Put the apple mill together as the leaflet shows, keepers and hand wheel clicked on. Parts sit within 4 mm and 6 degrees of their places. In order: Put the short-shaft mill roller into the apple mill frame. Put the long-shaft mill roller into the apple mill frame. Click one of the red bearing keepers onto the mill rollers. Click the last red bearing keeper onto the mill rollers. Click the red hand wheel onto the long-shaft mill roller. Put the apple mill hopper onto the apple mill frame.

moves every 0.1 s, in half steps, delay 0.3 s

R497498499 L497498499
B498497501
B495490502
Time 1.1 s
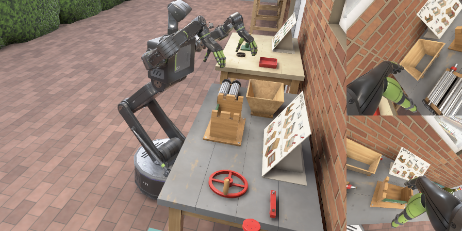C529 R555642651500600500580500440096t515488623i521606624m504606625r487607622l472604602e493608602 L615655736500600500420500560096t515512623i521394624m504394625r487393622l472396602e585645816

B489481504
B484472507
B479463509
B476455510
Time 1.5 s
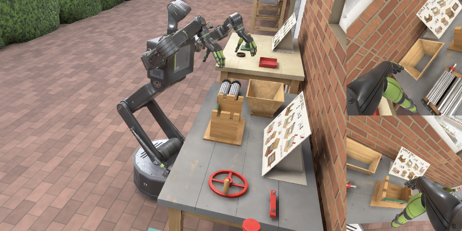C529 R553642651500600500580500440096t515488623i521606624m504606625r487607622l472604602e491608602 L613656736499600500420499560096t515512623i521394624m504394625r487393622l472396602e583645815

B473450511
B470446512
B469444513
B469443513
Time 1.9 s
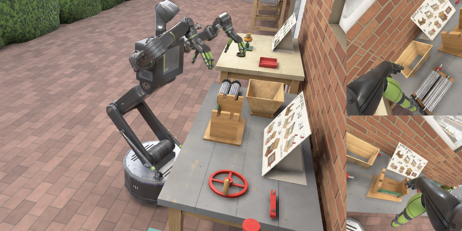C529 R533642642500600500582500443096t515488623i521606624m504606625r487607622l472604602e473608591 L590655729500600500418500557096t515512623i521394624m504394625r487393622l472396602e557644808

B469444513
B470446512
B473450511
B476456510
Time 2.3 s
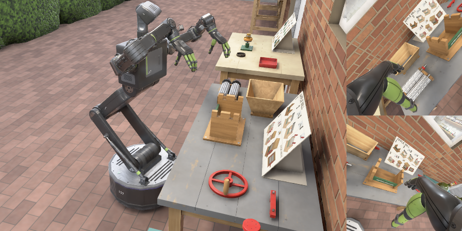C529 R510642632500600500584500446096t515488623i521606624m504606625r487607622l472604602e452608579 L563655721500600500416500554096t515512623i521394624m504394625r487393622l472396602e527645798

B480464509
B484472507
B489481504
B495490502
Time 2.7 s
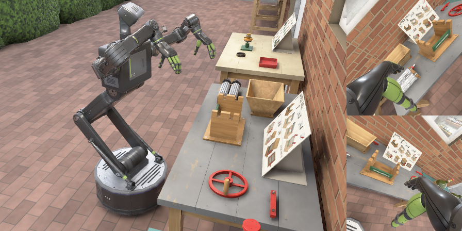C529 R491642623500600500586500449096t515488623i521606624m504606625r487607622l472604602e436608568 L542655714500600500414500551096t515512623i521394624m504394625r487393622l472396602e504645790

hold
hold
hold
hold
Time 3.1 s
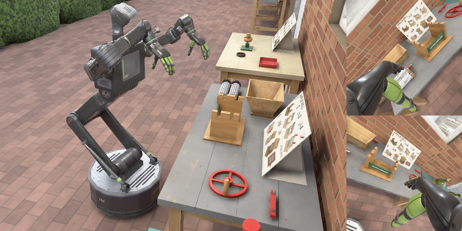C529 R487642621500600500587500450096t515488623i521606624m504606625r487607622l472604602e432608565 L536655712500600500413500550096t515512623i521394624m504394625r487393622l472396602e498645788

hold
hold
hold
hold
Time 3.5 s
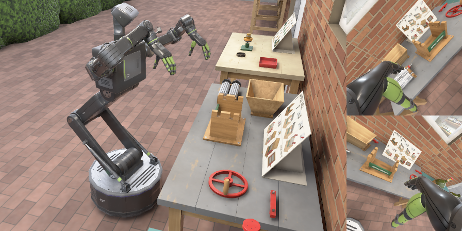C529 R488642621500600500586500450096t515488623i521606624m504606625r487607622l472604602e432608565 L537655712500600500413500550096t515512623i521394624m504394625r487393622l472396602e498645788

L519514508496498495500t500494501i500506501m500507500r500507500l500505503
L541532516494498489500t500489501i500512501m500512500r500512500l500509505
L556548524491496484500t500492501i500507501m500512500r500512500l500509504
L565556532489494478500t500494500i500505500m500505500r500505500l501504502
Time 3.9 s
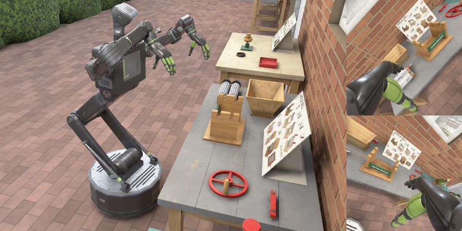C529 R488642621500600500587500450096t515488623i521606624m504606625r487607622l472604602e432608565 L538656712500600500413500550096t515512623i521395624m504394625r487393622l472396602e498645788

L566562536487492473500t500495501i500502500r500503500l501502501e464636480
L562568537486492471500t500480501i500511501m500504500
L556574539488488470500t500494500i500502500m500502500
L554578537488486470500t501481499i500509501m500506500
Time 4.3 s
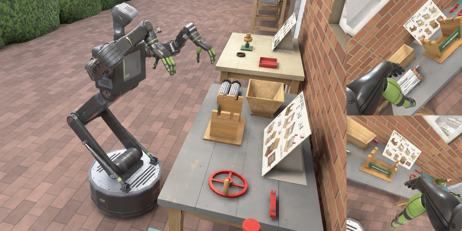C529 R488642621500600500587500450096t515488623i521606624m504606625r487607622l472604602e432608565 L553669719516598491413519545080t515501625i521406626m504406625r488405622l472404607e495675784

L548582533490484468500t500510499i500496499m500499500
L545586528492482469500
L540582519495482472500
L535572510498482475500
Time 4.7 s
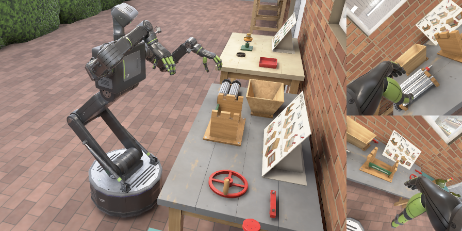C529 R488642621500600500587500450096t515488623i521606624m504606625r487607622l472604602e432608565 L565684727536592485415539536060t516486625i521413626m504410625r488407622l473406607e484694779

L530556501500484481500
L523542495502490487500
L517526495502494493500
L510514497
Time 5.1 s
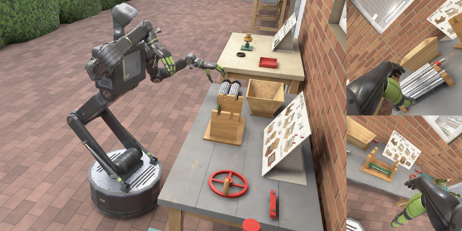C529 R487642621500600500587500450096t515488623i521606624m504606625r487607622l472604602e432608565 L574701731554583488420555524077t515499624i521407625m504407625r488407622l473406607e469711767

L504504499
L502500499
L499498498
hold
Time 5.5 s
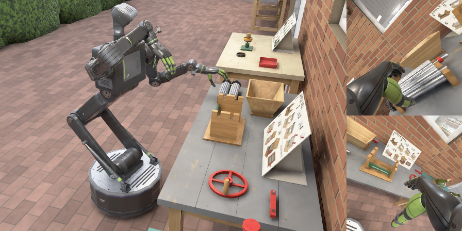C529 R488642621500600500586500450096t515488623i521606624m504606625r487607622l472604602e432608565 L578707730558581491422559521077t515499624i521407625m504407625r488407622l473406607e467715761

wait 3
L497496499
hold
L497496499
hold
hold
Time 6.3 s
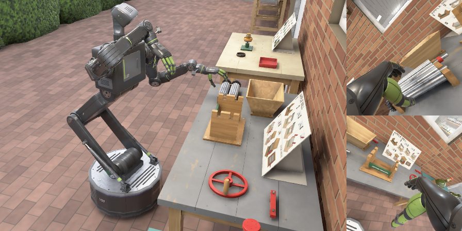C529 R488642621500600500587500450096t515488623i521606624m504606625r487607622l472604602e432608565 L578707730558581491422559521077t515499624i521407625m504407625r488407622l473406607e467715761

L509512495t500495500i500506500m500505500r500505500l500504502
L519524494
L521528493i500506500m500505500r500505500
L521530493t500496500i500505500m500505500r500505500l500506501
L520530496t500496500i500505500m500505500r500505500
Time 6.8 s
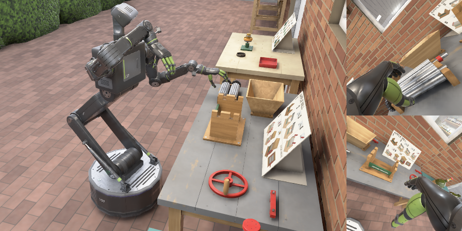C529 R487642621500600500587500450096t515488623i521606624m504606625r487607622l472604602e432608565 L580709729558581491422558521070t515496624i521412625m504411625r488411622l473409609e468716760

L520526496t500496500i500505500m500505500r500505500l500505500
L515518495t500496500i500505500m500505500r500505500l500504500
L510514497t500496500i500505500m500505500r500505500l500504500
L506506498t500501500i500505500m500505500r500505500l500504500
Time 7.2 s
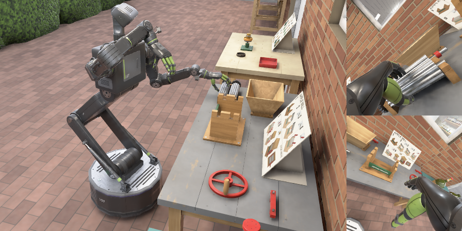C529 R488642621500600500587500450096t515488623i521606624m504606625r487607622l472604602e432608565 L584716728558581491422558521059t515491624i521418625m504417625r488416622l473415610e470716758

Li500501500m500505500r500505500l500504500
Lt500490500i500504500m500502500r500505500l500505500
Lt502469495i500513498m500505498r500502500
L497500499t504452486i499522495m500510497r500505499
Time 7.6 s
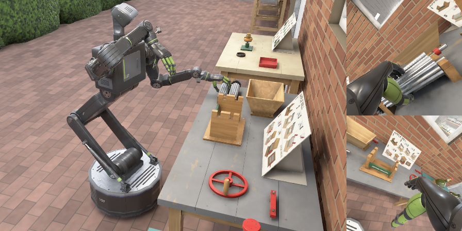C529 R488642621500600500587500450096t515488623i521606624m504606625r487607622l472604602e432608565 L586718728558581491422559521055t515492624i521422625m504421625r488421622l473420609e471716757

Lt505450483i499524494m500512497r500507499
Lt505450482i499527493m500516496l500502500
Lt505450482i500528493
L499492498
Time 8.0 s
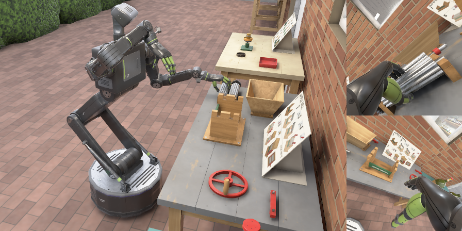C529 R487642621500600500587500450096t515488623i521606624m504606625r487607622l472604602e432608565 L586719728558581491422558522051t515488624i521422625m504422625r487421622l473424609e470716758

L499470498l500502500
L500442494499500498500
L500410479
L494390462i499525493m501513497r501507499l500502500
L493394439
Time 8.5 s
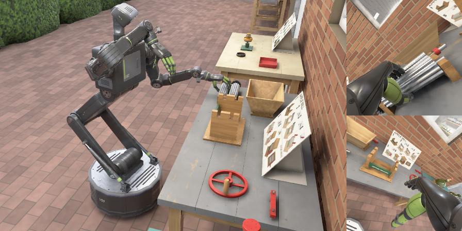C529 R488642621500600500587500450096t515488623i521606624m504606625r487607622l472604602e432608565 L586717728557582491421557522051t516489625i522424625m504423625r487423622l473426609e472716758

L495404424t511446482i498521494m501511497r500506499l499503500
L497420419500500500500t508445481l499503500
L497426419t506445480i499523493r500506499l500503500
L495432418
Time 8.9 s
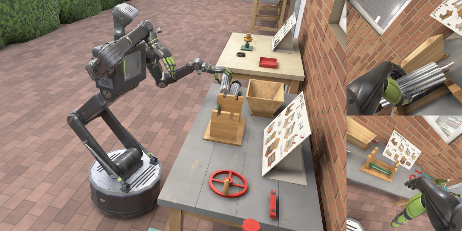C529 R488642621500600500587500450096t515488623i521606624m504606625r487607622l472604602e432608565 L587700721558581492422559522051t513491624i522426625m504425625r488424622l473425609e481714755

L494434414l501500500
L492438410t503447481l500499500
L491442406e550480419
L491446406l500502500
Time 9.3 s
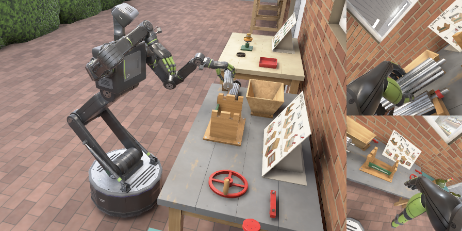C529 R488642621500600500586500450096t515488623i521606624m504606625r487607622l472604602e432608565 L587684700558581492422558522051t517490625i522425625m504425625r487425622l472428609e499711741

L491448404
L491454404
L488458403t502447481l500500499
L487464401498500501500
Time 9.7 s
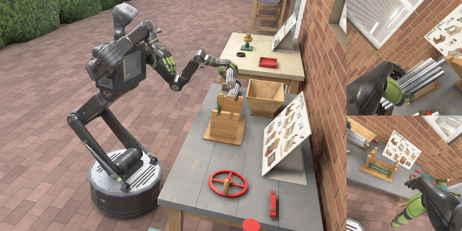C529 R488642621500600500586500450096t515488623i521606624m504606625r487607622l472604602e432608565 L586675682558581492422558522051t517490625i522425625m504425625r487425622l473427609e506708728

L487468399e521466435
L488474397e524460450
L489480399e528452464
L489488399e531448471
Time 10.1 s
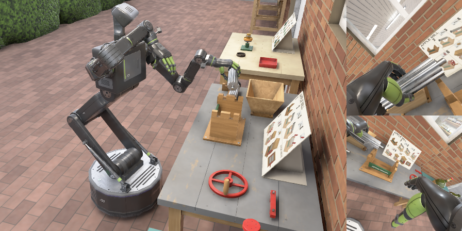C529 R488642621500600500587500450096t515488623i521606624m504606625r487607622l472604602e432608566 L585668658558581492422558522051t517490625i522425625m504425625r487425622l473427609e513700707

L492494404e529446474
L494504414e523450474
L494510428498500501500t501447481r501506499l501500501e510466472
L494520454e497492476
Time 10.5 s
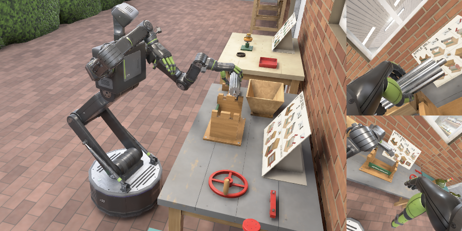C529 R488642621500600500586500450096t515488623i521606624m504606625r487607622l472604602e432608566 L584666635558581492422558522051t517490625i522425625m504425625r487425622l473427609e519689699

L495524477e492506488
L498518492l500502500
L497506499
L496500501
